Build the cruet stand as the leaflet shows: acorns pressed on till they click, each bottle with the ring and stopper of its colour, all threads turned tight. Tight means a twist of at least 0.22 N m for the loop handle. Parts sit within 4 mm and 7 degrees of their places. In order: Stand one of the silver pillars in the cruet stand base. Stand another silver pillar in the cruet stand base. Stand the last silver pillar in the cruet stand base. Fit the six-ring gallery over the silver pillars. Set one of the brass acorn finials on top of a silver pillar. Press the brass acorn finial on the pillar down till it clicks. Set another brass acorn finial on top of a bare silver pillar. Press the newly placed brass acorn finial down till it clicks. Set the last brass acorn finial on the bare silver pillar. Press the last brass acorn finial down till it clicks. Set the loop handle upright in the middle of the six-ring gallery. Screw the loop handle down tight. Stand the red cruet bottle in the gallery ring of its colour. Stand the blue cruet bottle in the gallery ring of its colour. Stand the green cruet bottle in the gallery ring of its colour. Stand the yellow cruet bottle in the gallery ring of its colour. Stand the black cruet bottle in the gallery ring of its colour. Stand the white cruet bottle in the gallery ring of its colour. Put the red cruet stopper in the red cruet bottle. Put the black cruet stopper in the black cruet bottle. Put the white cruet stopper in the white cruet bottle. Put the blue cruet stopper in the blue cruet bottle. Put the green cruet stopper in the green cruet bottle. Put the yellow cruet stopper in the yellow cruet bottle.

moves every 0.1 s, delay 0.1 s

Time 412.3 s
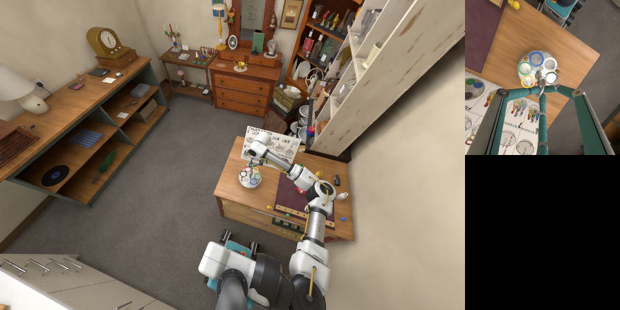C557 R533739389491600504406490533006t500490699i508503699m491506701e596670313

hold
R499499500
hold
hold
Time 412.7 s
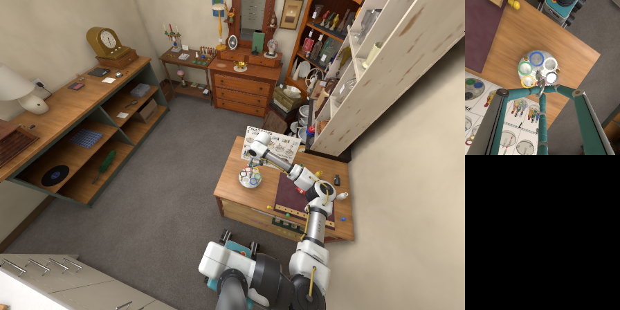C557 R533739389491600504406490533006t500490699i508503699m491506701e596670313

hold
R497500499
R496501499
R496504499
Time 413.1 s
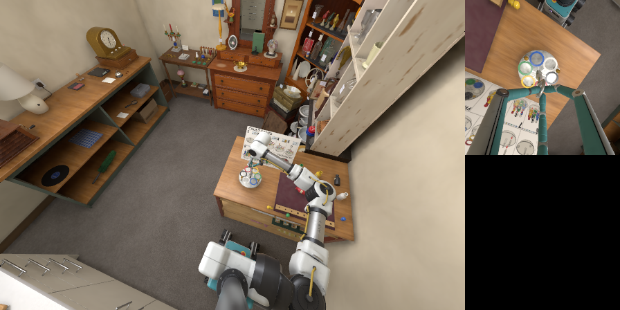C557 R533740389491600504406490533006t500490699i508503699m491506701e595670313

R498505500
R499506500
R499505500
R498505499
